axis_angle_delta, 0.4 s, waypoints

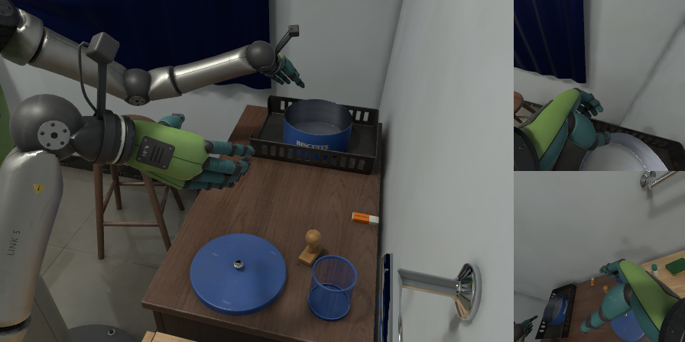R 549 -106 1202, 31 86 -42, 88 -42 -22, 96, tips 15 -12 123, 21 106 124, 4 106 125, -13 107 122, -28 104 102. L 710 533 976, 65 21 -73, 30 -95 0, 41, tips 15 -19 124, 21 -75 125, 4 -75 125, -12 -76 122, -27 -78 109. Camera 632 -610 1548, -3 78 -63, 100 4 1

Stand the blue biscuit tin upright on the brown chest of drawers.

right position: 0.0 0.0 0.0
left position: 2.3 0.0 -7.2; gripper: 1.9; thumb: 0.1 -1.8 -0.3; index: 0.0 1.3 -0.2; middle: 0.0 0.9 -0.1; ring: 0.0 1.3 0.0; little: 0.0 1.4 0.0
